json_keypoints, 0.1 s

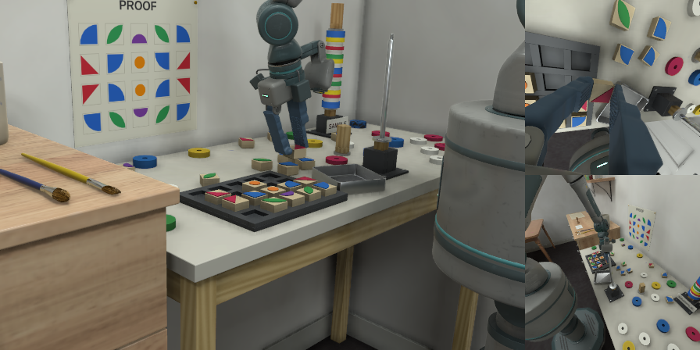R 472 25 86, -7 -29 -95, -24 -93 30, 32. Base. Camera -150 1013 348, 56 -78 -28, -80 -59 4
{"arm": {"points": [481.0, 59.6, 200.4, 478.4, 48.9, 78.1, 466.3, 1.1, 93.5]}, "base": [0.0, 0.0, 0.000]}

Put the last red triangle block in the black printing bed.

{"arm": {"points": [471.7, 91.7, 186.3, 469.4, 76.9, 65.5, 463.4, 37.3, 77.7]}, "base": [0.1, -0.1, 0.000]}
